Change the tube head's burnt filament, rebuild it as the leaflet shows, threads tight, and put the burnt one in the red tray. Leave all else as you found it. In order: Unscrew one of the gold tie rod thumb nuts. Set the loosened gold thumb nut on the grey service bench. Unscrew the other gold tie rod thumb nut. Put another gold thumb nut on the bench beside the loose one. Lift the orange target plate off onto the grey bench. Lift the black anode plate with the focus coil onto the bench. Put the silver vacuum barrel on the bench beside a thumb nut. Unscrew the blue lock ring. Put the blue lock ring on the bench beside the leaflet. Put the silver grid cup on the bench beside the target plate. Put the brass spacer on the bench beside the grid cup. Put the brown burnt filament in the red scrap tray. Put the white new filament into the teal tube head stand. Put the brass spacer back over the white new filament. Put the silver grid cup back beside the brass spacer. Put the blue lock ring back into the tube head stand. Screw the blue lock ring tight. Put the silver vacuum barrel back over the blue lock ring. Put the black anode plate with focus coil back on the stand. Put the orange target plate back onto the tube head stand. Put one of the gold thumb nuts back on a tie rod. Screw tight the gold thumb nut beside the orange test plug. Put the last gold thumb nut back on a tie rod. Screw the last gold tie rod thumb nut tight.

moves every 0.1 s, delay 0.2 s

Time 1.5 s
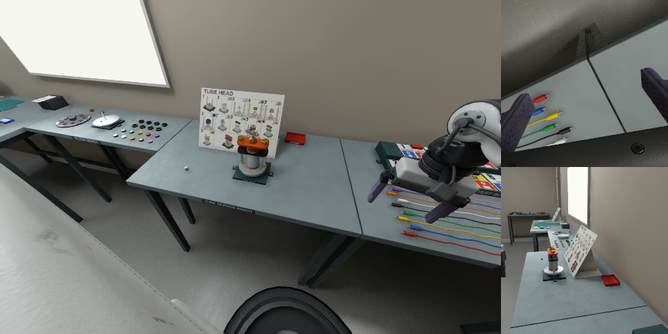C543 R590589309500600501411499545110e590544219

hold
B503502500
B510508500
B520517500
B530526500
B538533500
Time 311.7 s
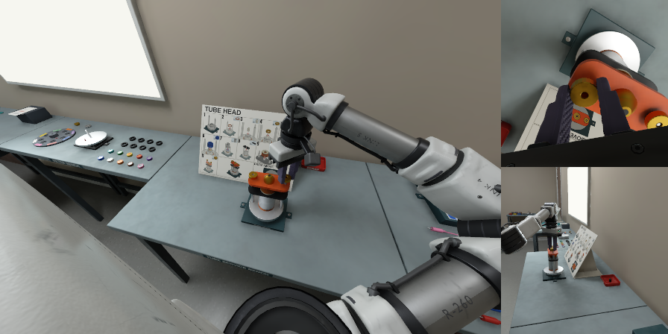C543 R525590333500600500412500452026e591554274

R500507500
R500504500
hold
R500500499
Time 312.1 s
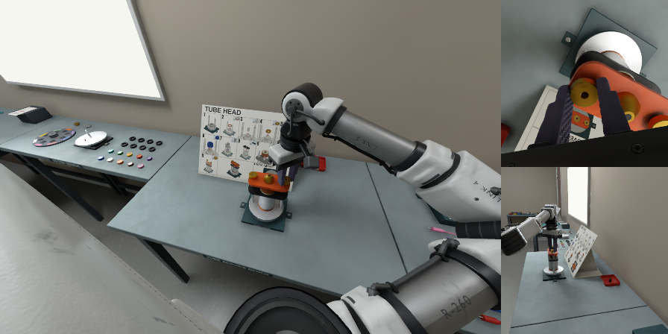C543 R525592333500600500412500452026e591555274

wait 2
R500500499500506500500
R500500499500514500500
R500500499500531500500
R500500499500548500500
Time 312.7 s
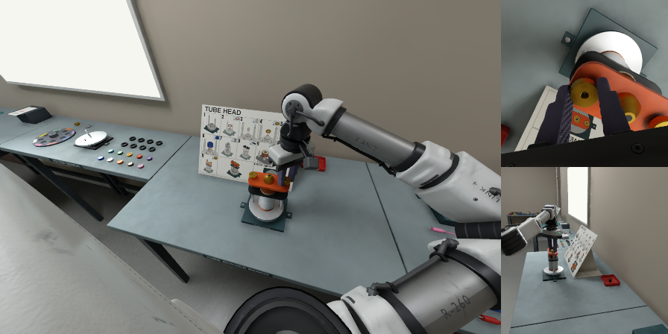C543 R525592333500600500411500454025e591555274

R500500499500558500500e494471487
R500500499500560500500
R500500499500560499500e496485493
R500500499500560499500e500499499
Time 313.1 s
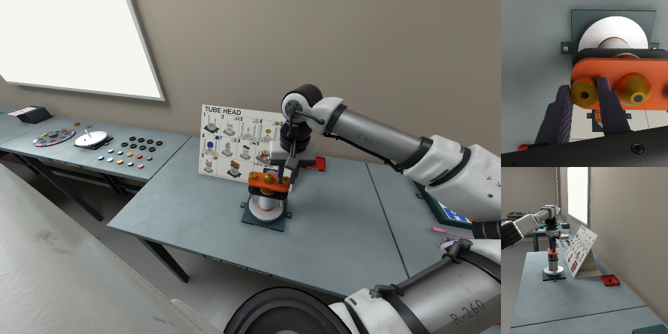C543 R525593333499600500402499519025e589545269

R499500499500560500500e500500500
R499500499500560500500e500500501
R499500500500559499500e502504502
R500500500500559500500e500502501
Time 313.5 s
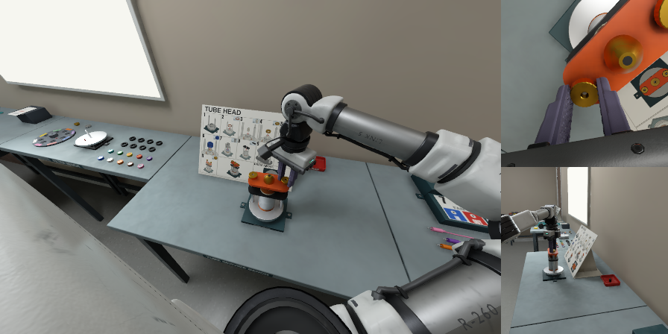C543 R525593333500600500447500585025e589544269

R500500500501560500500e499498499
R500500500501560500500e499498499
R500500500500559500500e500502502
R500500500500559500500e499498500
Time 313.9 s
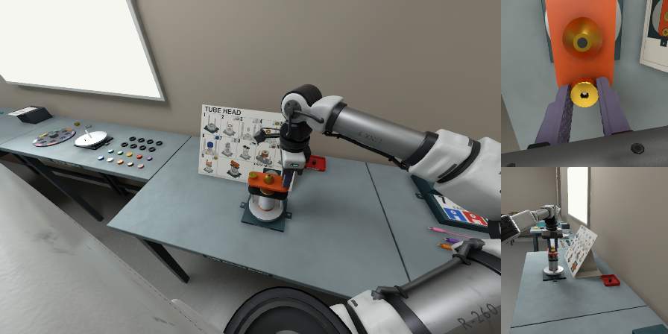C543 R525593333500600500526500597026e589544269

R500500500501559499500e499498500
R500500500501560499500e500499500
R500500500501559499500e499497499
R500500500501559500500e500500500
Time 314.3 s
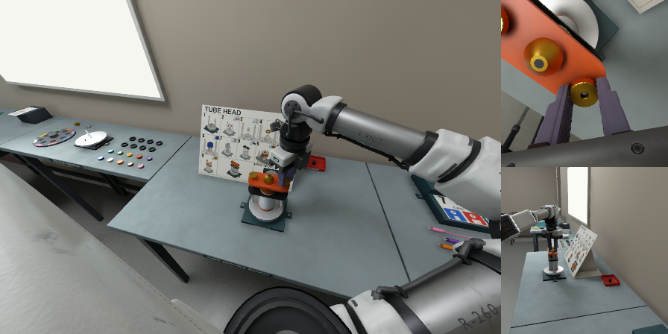C543 R525593333500600500588500548026e589544269

R500500500501559500500e500499498
R500501500500560499500e500500500
R500501500500560500500e500501500
R500501500500559500500e500499499
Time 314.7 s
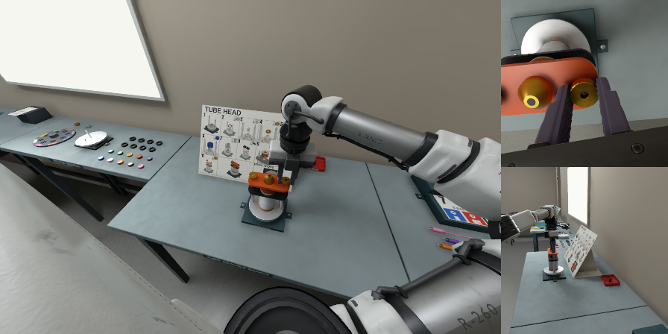C543 R525593333500600500595500469026e589544269

R500501500500559499500e501501501
R500501499501559499500e501500499
R500501499501560500500e500501500
R500501499500556500500
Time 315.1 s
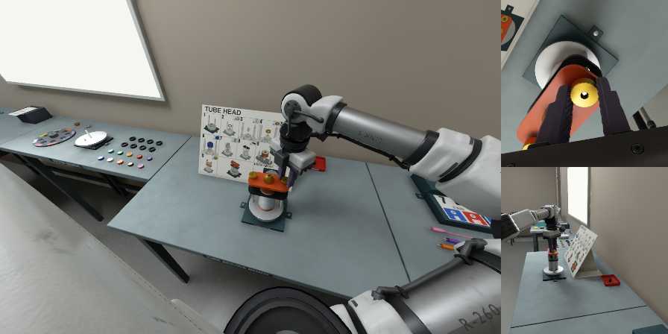C543 R525593333500600500542500409026e589544269

R500501499500537500500e497492496
hold
hold
R500501499500500500500
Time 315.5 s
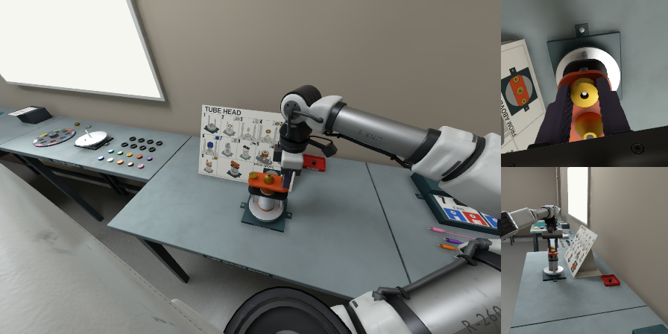C543 R525593333500600500481500402025e588542268

hold
hold
R500500500
hold
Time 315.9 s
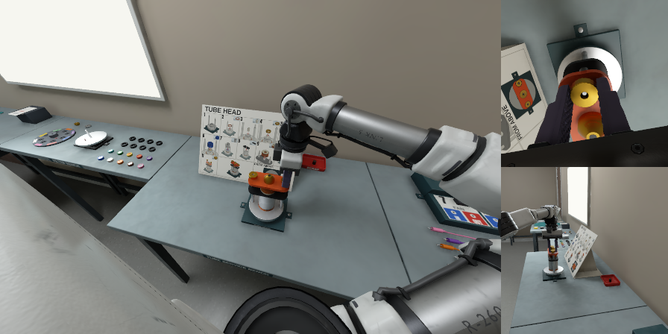C543 R525593333500600500480500402025e588541268

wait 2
R500500500500498500510
R500501499500492500500
R500501499500474500500
R500501499499454500500
R500501500500442500500e508530513
R500500501500440500500
